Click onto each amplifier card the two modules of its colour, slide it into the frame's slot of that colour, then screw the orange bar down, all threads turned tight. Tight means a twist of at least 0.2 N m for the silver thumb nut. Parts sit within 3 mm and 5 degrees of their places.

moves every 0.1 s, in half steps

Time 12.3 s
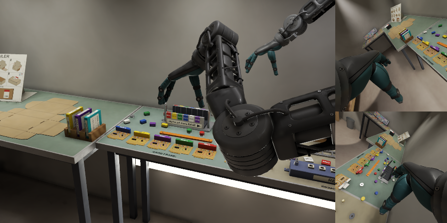C522 R600578569501600500407501538096t515488623i521606624m504606625r487607622e679468528 L509575467500600500593500463096t515512623i521394624m504394625r487393622e533557371

hold
hold
Li501500500r500511501
Li502500500m501500500r500542494
Li502500500m502500500r502563467
Lr503549448
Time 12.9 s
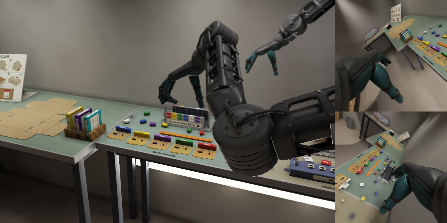C522 R600578569501600500407501538096t515488623i521606624m504606625r487607622e679468528 L509575467500600500593500463096t515512623i523394624m505394625r489452601e533557371

Lr502521457
Lr501502478
hold
Lr500499497
hold
Ri501500500r500489501
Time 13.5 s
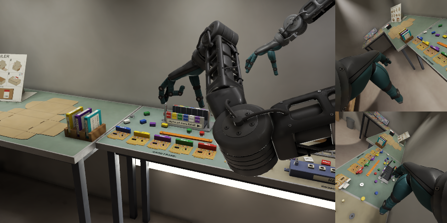C522 R600578569501600500407501538096t515488623i521606624m504606625r487607622e679468528 L509575467500600500593500463096t515512623i523394624m506394625r490460566e533557371

Ri502500500m501500500r500458494
Rm502500500r502437467
Rm502500500r503451448
Ri501500500r502480459
Rr501497481
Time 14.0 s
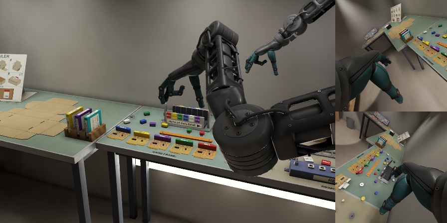C522 R600578569501600500407501538096t515488623i523605624m506606625r490540574e679468528 L509575467500600500593500463096t515512623i523394624m506394625r490459566e533557371

Rr500499493
Rr500501495
R502490492
R505476481
R510456466
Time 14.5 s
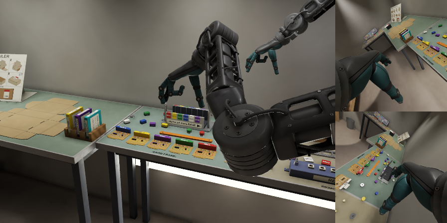C522 R601576567501600500407501538096t515488623i524605624m506606625r490540566e679466526 L509575467500600500593500463096t515512623i523394624m506394625r490459566e533557371

R513442452
R514440449e548480440
R512450458e563504457
R508468474e553514479
hold
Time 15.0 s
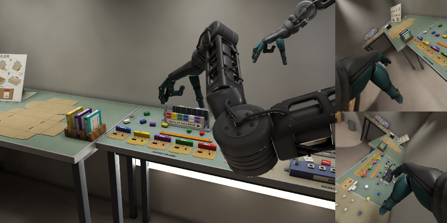C522 R603564557501600500407500538096t515488623i524605624m506606625r490541566e690463514 L509576466501600500593499463096t515512623i523394624m506394625r490459566e533557371

R501496497
R500500500
hold
hold
B502500497
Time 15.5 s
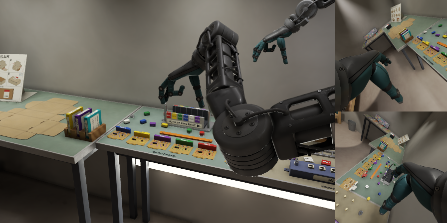C522 R603563556501600500407501538096t515488623i524605624m506606625r490541566e691463514 L509576467500600500593500463096t515512623i523394624m506394625r490459566e533557371

B505500493
B510500488
B514500483
B518501478
B522501473
